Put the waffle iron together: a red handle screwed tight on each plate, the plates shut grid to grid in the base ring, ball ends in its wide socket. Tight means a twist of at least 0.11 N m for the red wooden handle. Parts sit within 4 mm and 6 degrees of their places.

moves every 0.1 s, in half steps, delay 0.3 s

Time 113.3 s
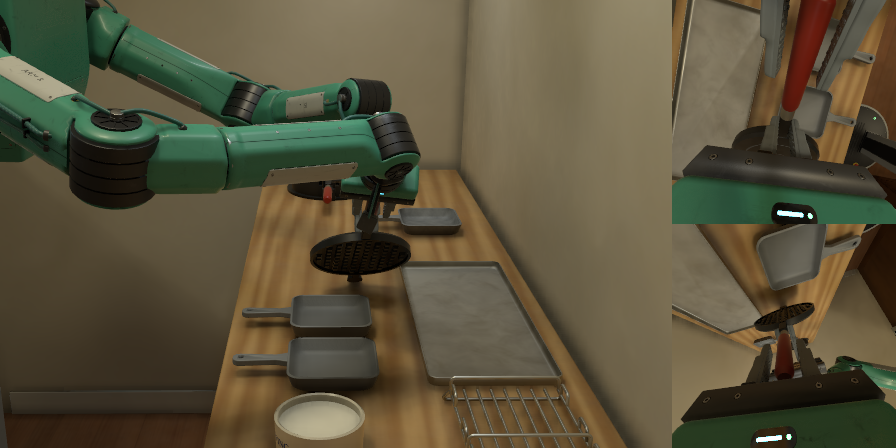C518 R516604579494565575400496495036e435562497 L516615592503595468400501492016e459582684

R497496503507430417500
R496498501507430417500
R496496501507430417500
R496498501507430417500
R497498503505430418500
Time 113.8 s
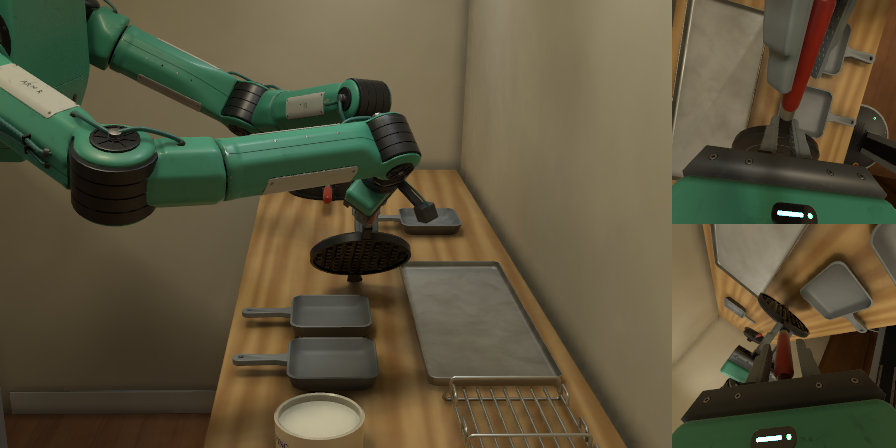C518 R516604579493565575445561442036e434567499 L516615592503595468400501492016e459582684

R496498501505430418500
R497496503507428417500
R497498503507428419500
R497498503507428417500
R496498501507430417500
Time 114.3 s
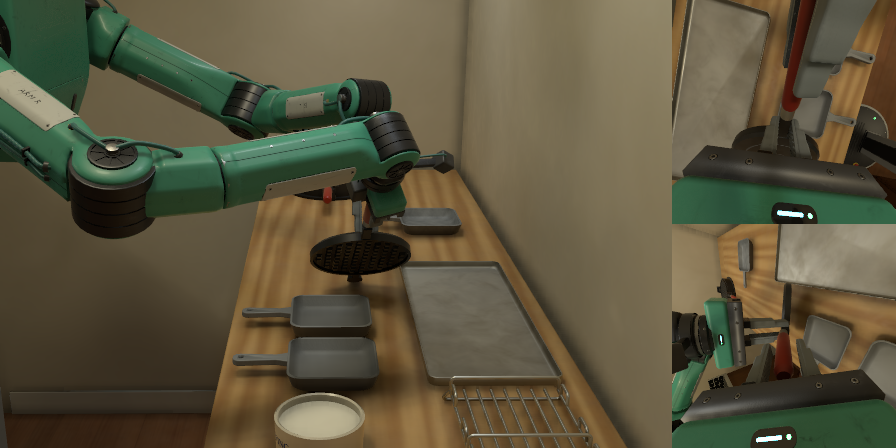C518 R516603579494566575530573438036e434571500 L516615592503595468400501492016e459582684

R496498501507428417500
R498496501507428417500
R499498502507430417500
R499498502507430417500
R497498503505428418500
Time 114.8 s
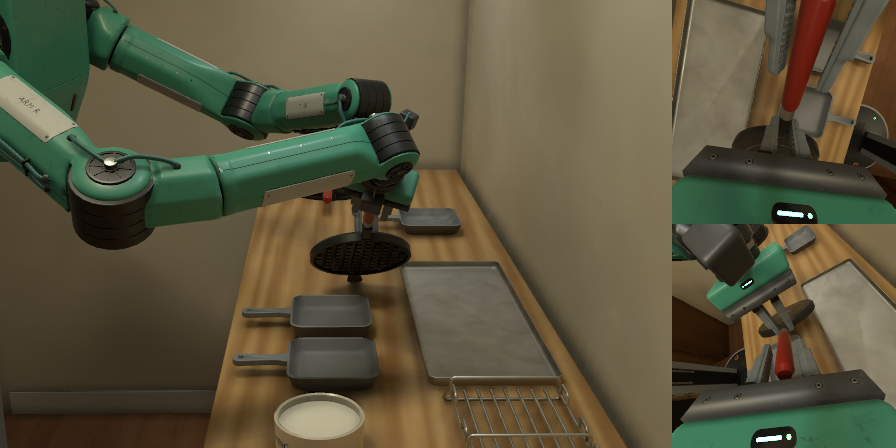C518 R516604579494566575596525486036e433575502 L516615592503595468400501492016e459582684

R497496503507428417500
R497498505507428419500
R499498502505444434500
R499498502501472466500
hold
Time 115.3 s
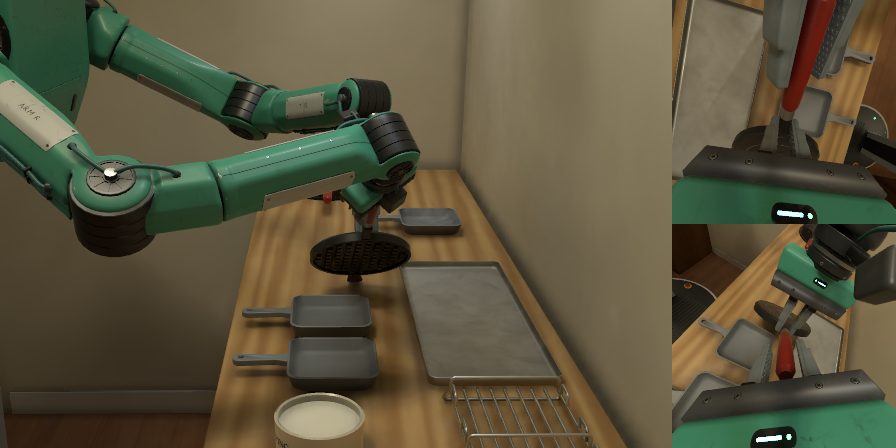C518 R516604579494566575570449550036e433578504 L516615592503595468400501492016e459582683

hold
hold
R497496503500500500464
hold
hold
